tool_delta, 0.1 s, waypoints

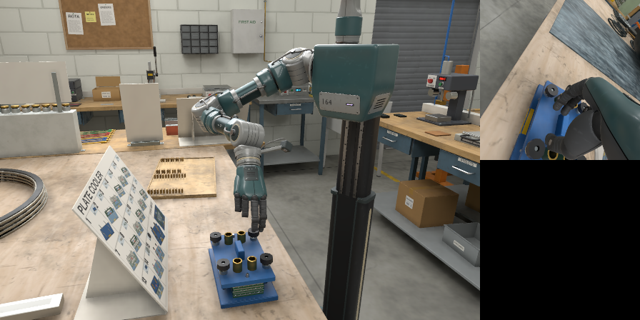R 38 415 750, -1 100 -3, 8 -3 -100, 36, tips 15 21 124, 23 72 126, 6 73 126, -10 40 65, -21 39 59. Base. Camera 545, 0 32 95, 100 0 0

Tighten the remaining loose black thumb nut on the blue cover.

R496464506500502500499t500500500i501500500m500500500r500500501l500500499 B500500500
